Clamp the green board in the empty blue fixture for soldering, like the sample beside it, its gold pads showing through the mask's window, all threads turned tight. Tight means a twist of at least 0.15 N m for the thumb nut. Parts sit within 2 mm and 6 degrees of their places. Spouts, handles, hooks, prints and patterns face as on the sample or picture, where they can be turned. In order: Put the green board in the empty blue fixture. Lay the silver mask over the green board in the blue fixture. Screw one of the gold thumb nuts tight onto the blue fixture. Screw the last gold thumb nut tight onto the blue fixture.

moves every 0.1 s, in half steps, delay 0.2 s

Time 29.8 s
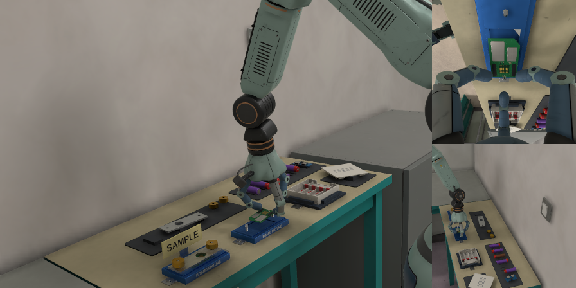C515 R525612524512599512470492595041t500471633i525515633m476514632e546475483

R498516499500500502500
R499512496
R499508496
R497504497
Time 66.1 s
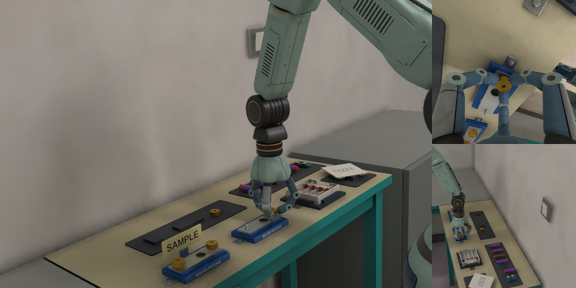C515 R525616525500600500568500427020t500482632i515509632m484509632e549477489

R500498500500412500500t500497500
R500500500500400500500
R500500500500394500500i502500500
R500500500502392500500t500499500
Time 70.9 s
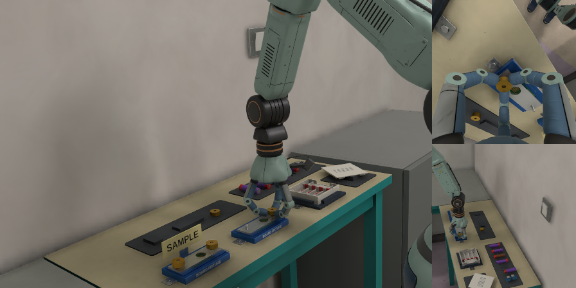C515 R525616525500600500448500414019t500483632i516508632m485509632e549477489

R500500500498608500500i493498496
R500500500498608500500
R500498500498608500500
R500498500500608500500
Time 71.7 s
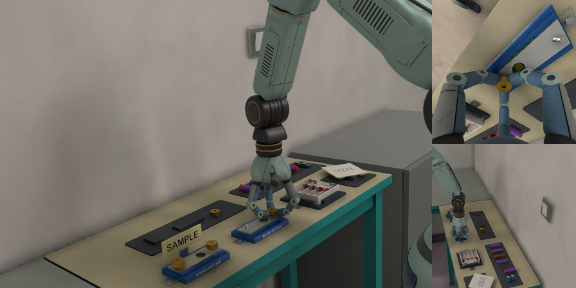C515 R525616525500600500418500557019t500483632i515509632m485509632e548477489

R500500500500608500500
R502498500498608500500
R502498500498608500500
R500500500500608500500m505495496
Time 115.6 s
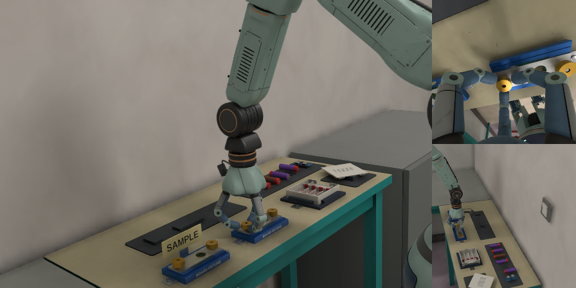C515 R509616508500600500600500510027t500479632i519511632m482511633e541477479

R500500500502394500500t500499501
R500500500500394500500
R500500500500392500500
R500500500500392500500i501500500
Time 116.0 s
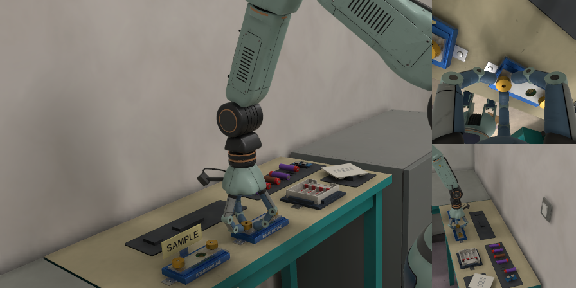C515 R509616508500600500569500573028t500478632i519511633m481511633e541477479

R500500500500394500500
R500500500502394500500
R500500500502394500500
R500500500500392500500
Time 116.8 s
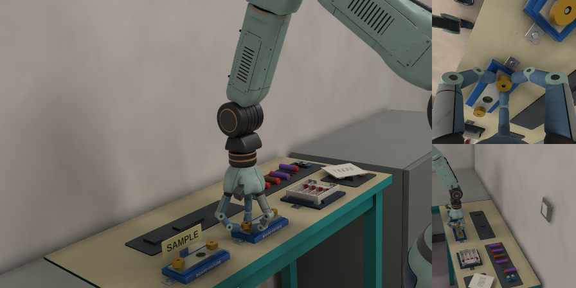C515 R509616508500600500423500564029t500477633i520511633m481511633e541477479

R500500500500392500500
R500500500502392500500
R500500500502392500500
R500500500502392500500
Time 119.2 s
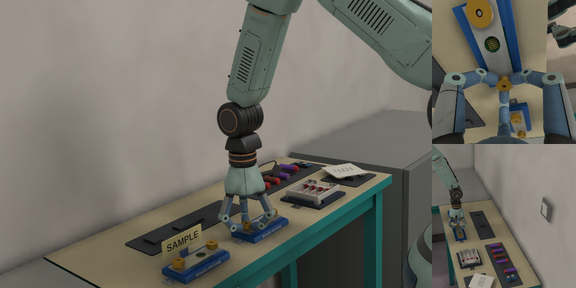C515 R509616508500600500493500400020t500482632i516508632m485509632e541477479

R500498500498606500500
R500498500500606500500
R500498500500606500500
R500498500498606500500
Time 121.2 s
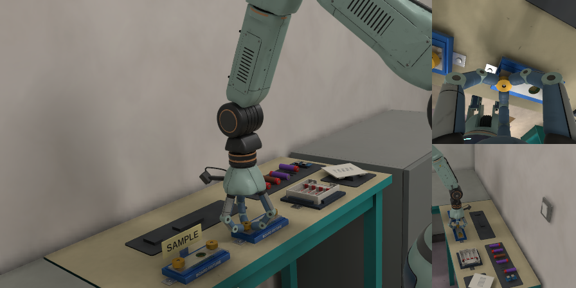C515 R509616508500600500584500554019t500482632i515508632m485508632e540477479

R500498500500604500500
R500498500498590500500
R500498500498570500500
R500498500500538500500
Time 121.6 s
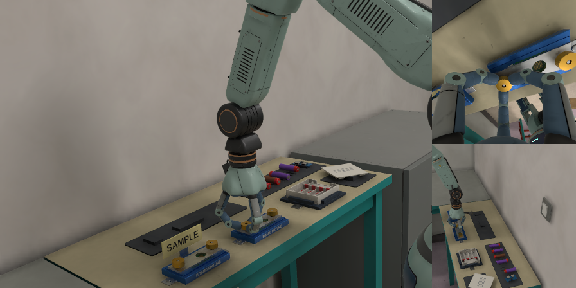C515 R509616508500600500599500485019t500482632i515508632m485508632e540477479

R500498500500514500500t500503498i496498497m504497497
R500498500500502500500t500502499i497499498m502497498
hold
Rt500501499i498499499m502498499
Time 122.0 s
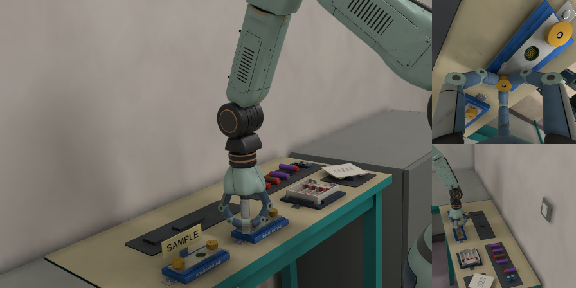C515 R509616508500600500584500445019t500482632i515508632m485508632e540477479

R500498500500496500500t500501500i499499500m501499500
R500498500500486500500t500499500i501500500m499501500
R500500500500460500500t500497500i503501500m498502500
R500500500500434500500i503501499m498502499
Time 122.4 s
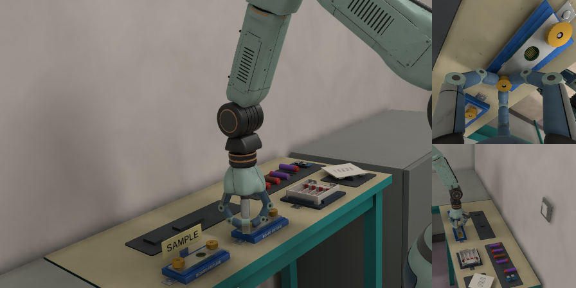C515 R509616508500600500584500446020t500482632i515509632m484508632e541477479

R500500500502412500500
R500500500502400500500i501501500
R500500500500392500500t500499500m499501500
R500500500500392500500i501501501m499501501
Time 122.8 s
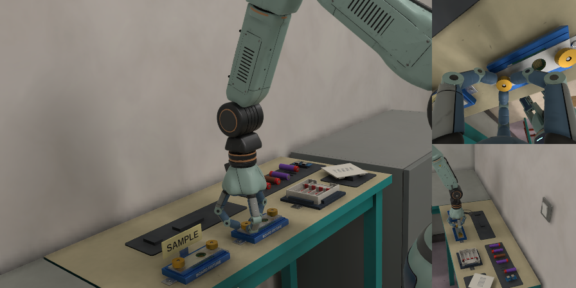C515 R509616508500600500599500489026t500479632i518510632m482510632e541477479

R500500500502392500500
R500500500502394500500
R500500500500392500500
R500500500500392500500
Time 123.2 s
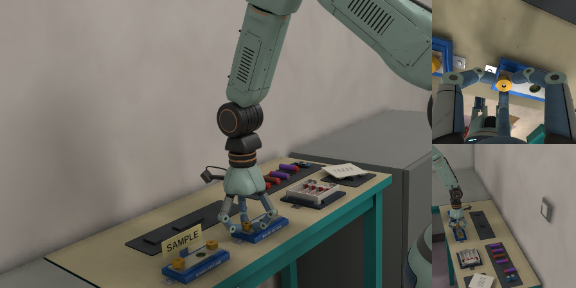C515 R509616508500600500576500565028t500478632i519511632m481511632e540477479

R500500500500392500500
R500500500500392500500
R500500500502394500500
R500500500502394500500
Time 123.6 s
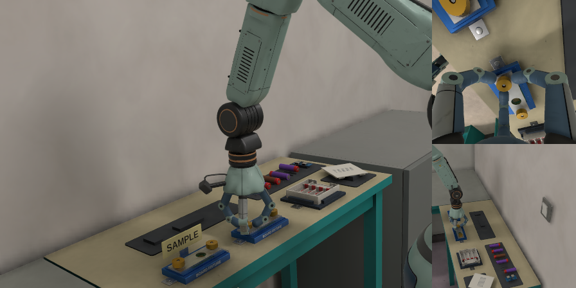C515 R509616508500600500514500599028t500478632i519511633m481511632e541477479

R500500500500394500500
R500500500500394500500
R500500500502392500500
R500500500502394500500
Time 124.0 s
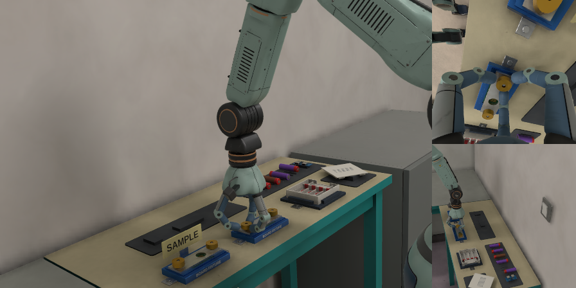C515 R509616508500600500438500578028t500478632i519511633m481511632e541477479

R500500500500394500500
R500500500500392500500
R500500500502392500500
R500500500502392500500
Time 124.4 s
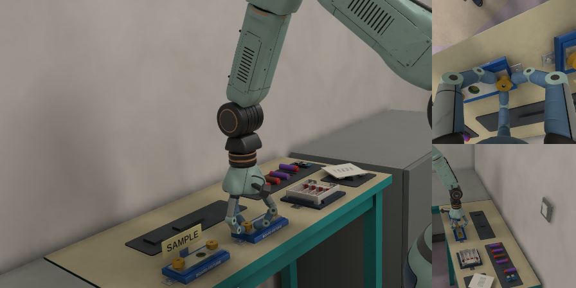C515 R509616508500600500400500498028t500478632i519511633m481511632e541477479

R500500500502394500500
R500500500502394500500
R500500500500392500500
R500500500500394500500
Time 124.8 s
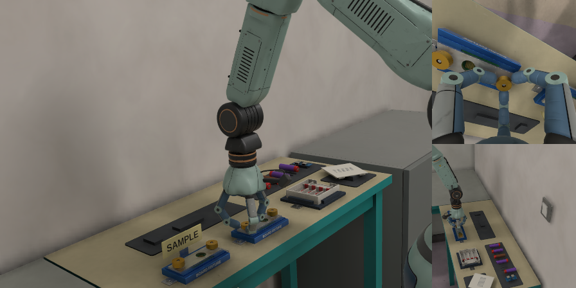C515 R509616508500600500426500433028t500478632i519511633m481511632e541477479

R500500500502392500500
R500500500502396500500
R500500500500412500500
R500500500500432500500
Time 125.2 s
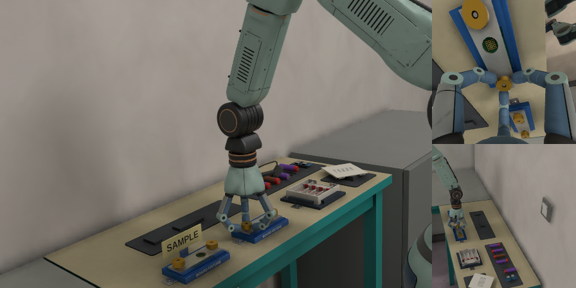C515 R509616508500600500509500400028t500478632i519511633m481511632e541477479

R500500500500460500500
hold
hold
hold
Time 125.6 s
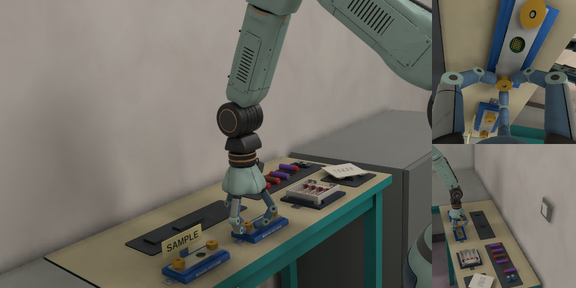C515 R509616508500600500556500417028t500478632i519511633m481511632e540477479

R500500500500506500500t500505500i496498500m504498500
R500500500500516500500
R500500500500540500500i496498500m504498500
R500500500500566500500t500499500i499500499m501500499
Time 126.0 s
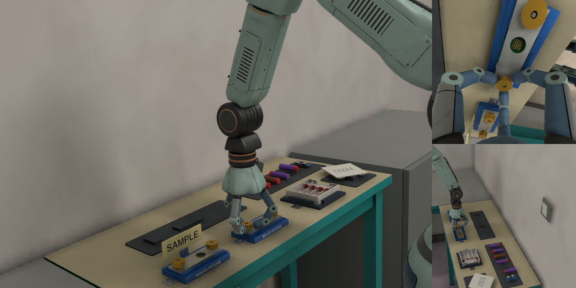C515 R509616508500600500557500418028t500478632i519511633m481511632e541477479

R500500500500588500500t500501499i496498498m503498498
R500500500500602500500t500502498i495497496m504497496
R500500500500606500500t500503498i495497497m505496497
R500500500498608500500t500504498i495498497m505496497
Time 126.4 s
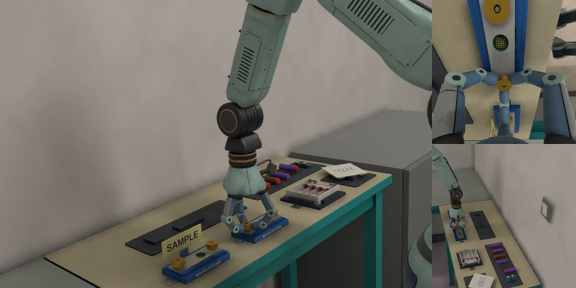C515 R509616508500600500522500402022t500481632i516509633m484510633e540477479

R500498500498606500500i495498497m505496497
R502498501498608500500
R502500500500606500500
R500500500500606500500t500503498i495497497m505495497
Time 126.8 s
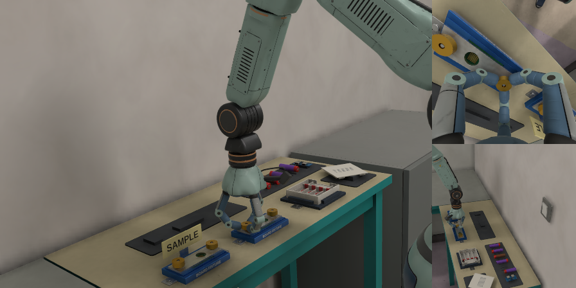C515 R509616508500600500444500417019t500482632i515508632m485509632e540477479

R500498500498606500500
R500498500498608500500
R500500500500606500500
R502500500500606500500
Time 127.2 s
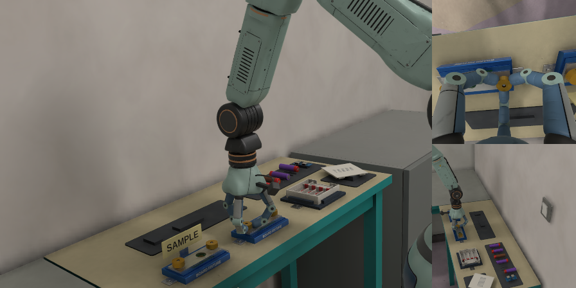C515 R509616508500600500400500493019t500482632i515508632m485509632e540477479

R502498500498606500500
R500498500498608500500
R500500500500608500500
R500500498500608500500
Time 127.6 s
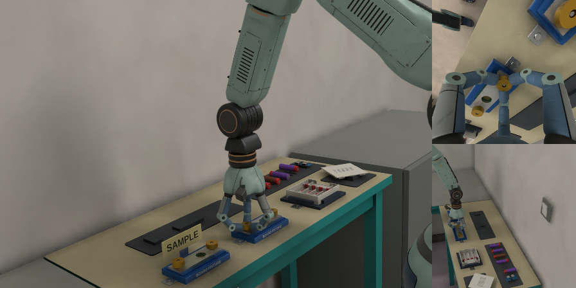C515 R509616508500600500420500560019t500482632i515508632m485509632e540477479

R500498498498608500500
R500498500498608500500
R500500500500608500500
R500500500500608500500
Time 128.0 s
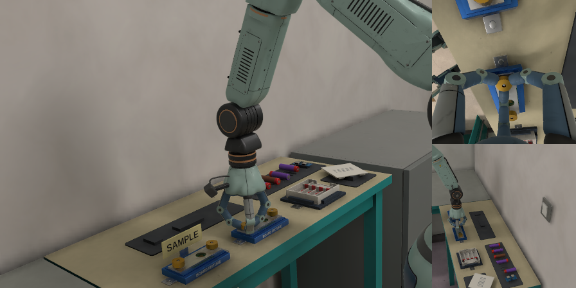C515 R509616508500600500489500599019t500482632i515508632m485509632e540477479

R500498500500608500500
R500498500500606500500
R498500500500606500500
R498500500500608500500
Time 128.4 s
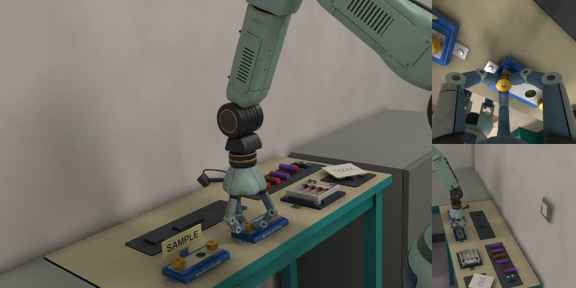C515 R509616508500600500573500568019t500482632i515508632m485508632e540477479

R500498500500608500500
R500498500500604500500
R498500500500588500500
R500500500500568500500m504495496
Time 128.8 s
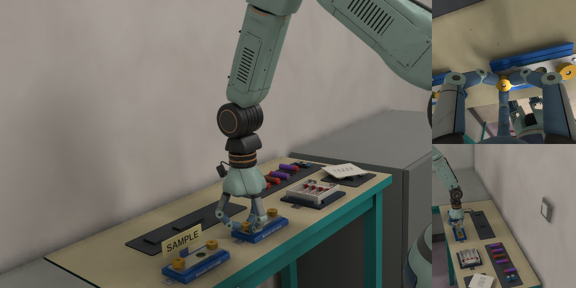C515 R509616508500600500600500504019t500482632i515508632m485508632e540477479

R500498502500540500500
Rt500503498i497498498m503496497
R500500500500502500500t500502499i498499499m503497498
Rt500503498i498498498m504497497
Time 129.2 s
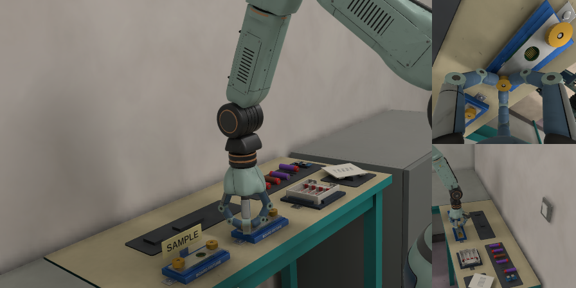C515 R509616508500600500584500445019t500482632i515508632m484508632e540477479

Rt500502499i498498499m503498498
R500498502500494500500t500501499i499499499m501499499
R500498502500486500500t500499500i501501500m499500500
R500500500500462500500t500497500i503502500m497501500
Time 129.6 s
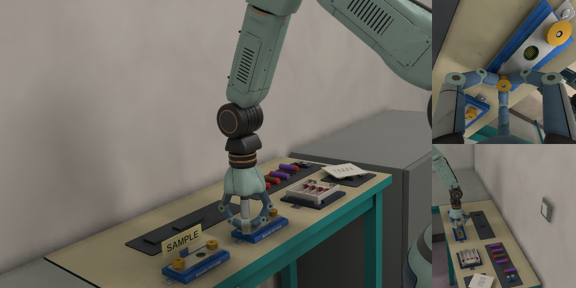C515 R509616508500600500583500445019t500482632i515508632m484508632e540477479

R500500500500434500500t500497500
R500500500500412500500
R500500500500398500500m499501500
R500500500500394500500i501501500m499502500
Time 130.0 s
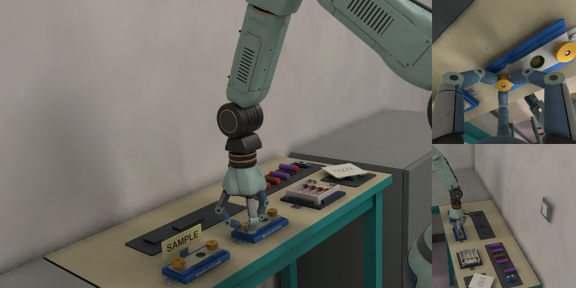C515 R509616508500600500598500479025t500479632i518510632m481509632e540477479

R500500500502394500500
R500500500502394500500t500499501
R500500500500392500500
R500500500500394500500
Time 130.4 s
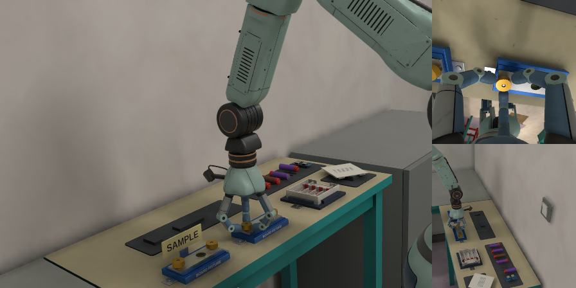C515 R509616508500600500588500547028t500478632i519511632m480510632e540477479

R500500500500394500500
R500500500500394500500
R500500500500392500500
R500500500500392500500
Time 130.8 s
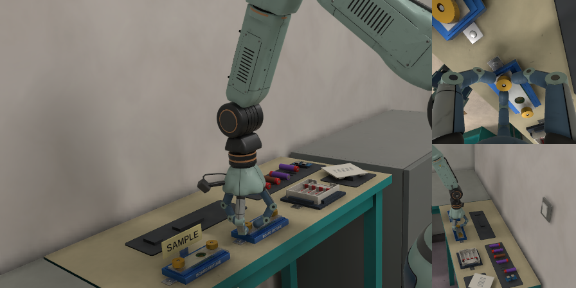C515 R509616508500600500517500599029t500477633i519511632m480511632e540477479

R500500500502396500500
R500500500502394500500
R500500500500392500500
R500500500500394500500
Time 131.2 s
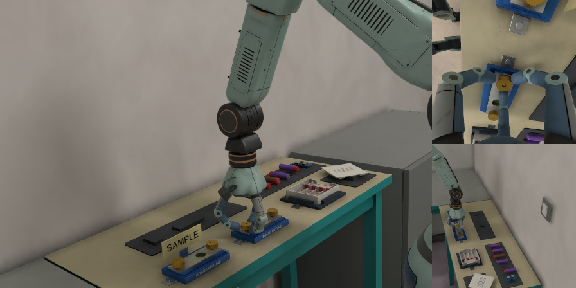C515 R509616508500600500448500586029t500477633i519511632m480511632e540477479

R500500500500394500500
R500500500502394500500
R500500500502392500500
R500500500500392500500
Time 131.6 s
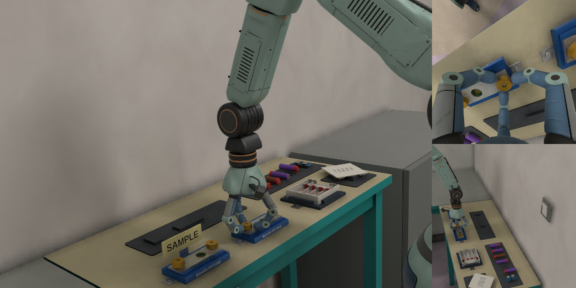C515 R509616508500600500401500512029t500477633i519511632m480511632e541477479

R500500500500394500500
R500500500502396500500
R500500500502394500500
R500500500502394500500
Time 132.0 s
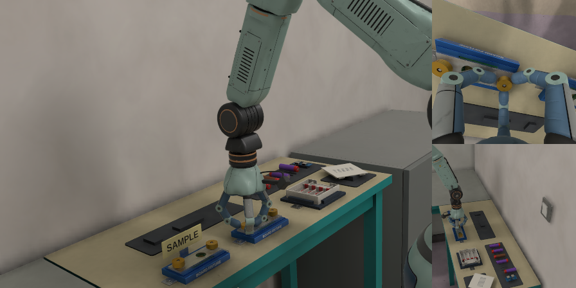C515 R509616508500600500424500436029t500477633i519511632m480511632e541477479

R500500500500396500500
R500500500500412500500
R500500500500432500500
R500500500500460500500
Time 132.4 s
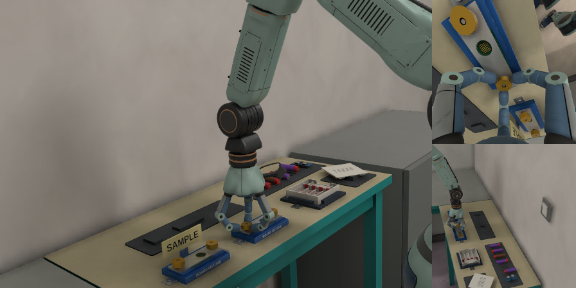C515 R509616508500600500484500401029t500477633i519511632m480511632e540477479

hold
hold
hold
R500500500500504500500t500506500i496498501m504498501
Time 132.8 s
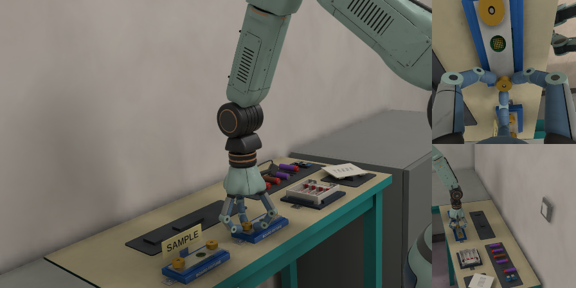C515 R509616508500600500516500401029t500477633i519511632m480511632e540477479

R500500500500510500500
R500500500500526500500i496497500m504498500
R500500498500546500500t500500499i498499499m502499499
R500500498500568500500t500505496i492495494m508496494
R500500500500584500500t500510493i486492489m514492490
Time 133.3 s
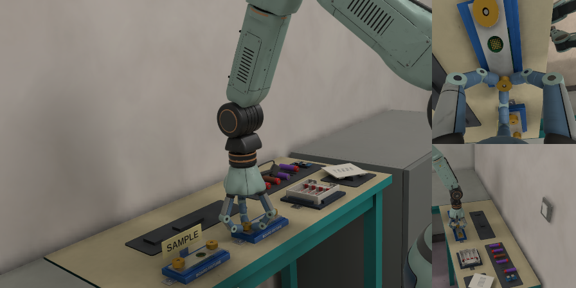C515 R509616508500600500510500401022t500482633i516510633m483510633e540477479

R500500500500592500500t500513491i482491486m517490487
R500498500500592500500t500514491i482490485m517490486
R500498500498584500500
R500498500498574500500t500512492i482490486m516491487
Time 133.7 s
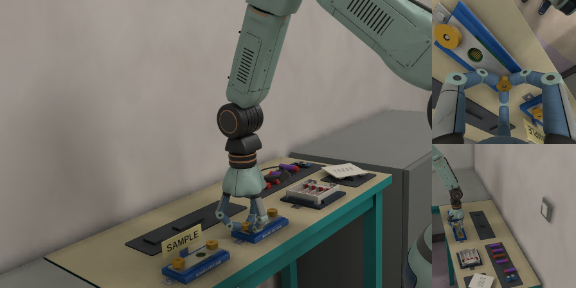C515 R509616508500600500457500410018t500483632i515508632m486508631e540477479

R500496500500570500500i483491487m516492488
R500496498500568500500m515492489
R500498498500570500500
R500498500500570500500t500511493i485491488m514493490
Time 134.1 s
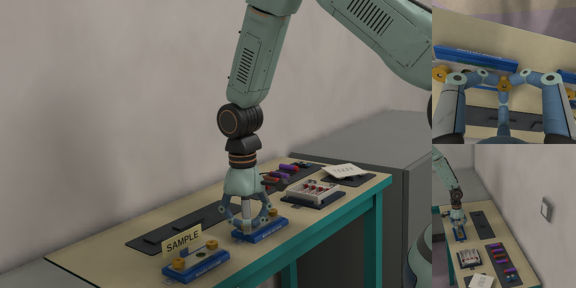C515 R509616508500600500412500452017t500484631i514508631m486507631e540477479

R500496500500570500500
R500496500500570500500t500510493i485492489
R500498500498570500500m512491490
R500498500499568502500t500508494i485497491m509490492
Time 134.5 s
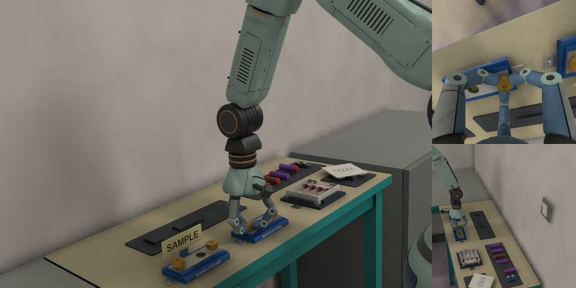C515 R509616508500600500400500510017t500484631i515507631m487509631e540477479

R500498500500570500500t500506496i487499493m506491494
R500498500500568500500t500507495i485499492m507489493
R500498500500550500500t500509494i483498490m509488491
R500498500500532500500t500510494i482498489m510487491
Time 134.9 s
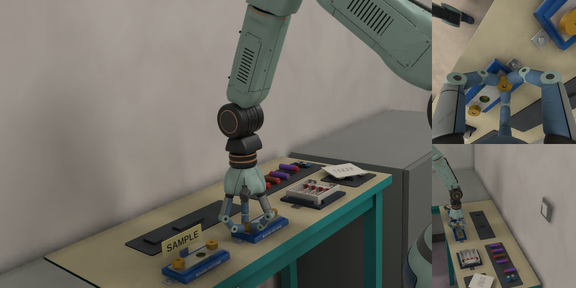C515 R509616508500600500419500559017t500484631i516505631m488511631e540477479

R500500500500498500500i482499489m509486490
Ri482500489
hold
hold
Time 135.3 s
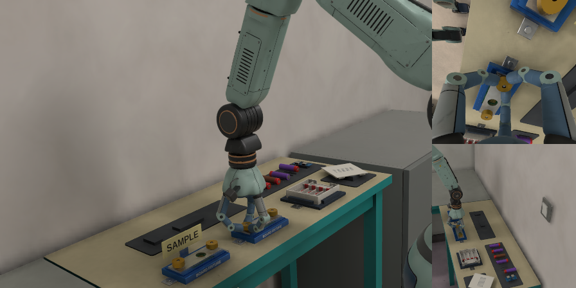C515 R509616508500600500435500576017t500484631i516504631m488511631e540477479

hold
Rt500509494i484498490m510489491
Rt500504498i493499497m504494497
Rt500499500i500501500m500500501
Rt500497500i502501500m498501500
Rt500496500i503503500m496501500
Rt500488501i510509500m487505500
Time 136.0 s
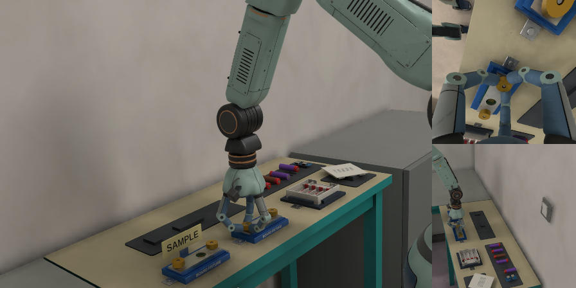C515 R509616508500600500431500573018t500483631i517504632m487511632e540477479

Rt500486502i512511500m486505500
Rt500490502i508509501m490504501
Rt500496501i503504501m495501501
Rt500500499
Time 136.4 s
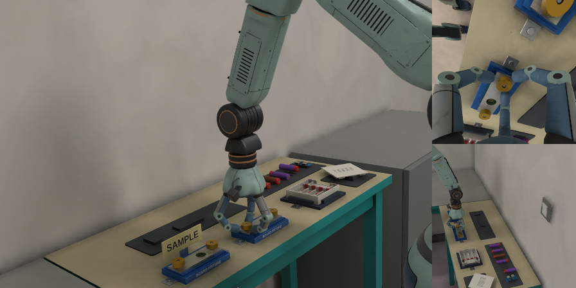C515 R509616508500600500432500573039t500472632i525511632m477515632e540477479

R500498500t500500499
R500486500
R500468500
R499446502506500509500
